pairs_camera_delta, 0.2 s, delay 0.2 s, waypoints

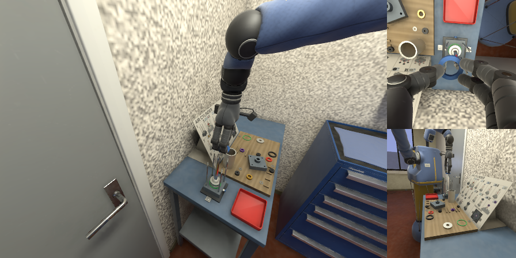R 116 58 534, 0 83 55, -53 47 -70, 24, tips 0 -24 176, 15 23 178, -15 23 178. Base. Camera 619, 0 -83 -55

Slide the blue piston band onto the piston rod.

position x=-12 y=+8 z=-4 rotation rx=-0.5 ry=-0.3 rz=+0.4 grip=-15 thumb thumb_x=+0 thumb_y=+10 thumb_z=-4 index index_x=+0 index_y=-8 index_z=-3 middle middle_x=+0 middle_y=-8 middle_z=-3 | base forward=+0 left=+0 turn_left=+0.1
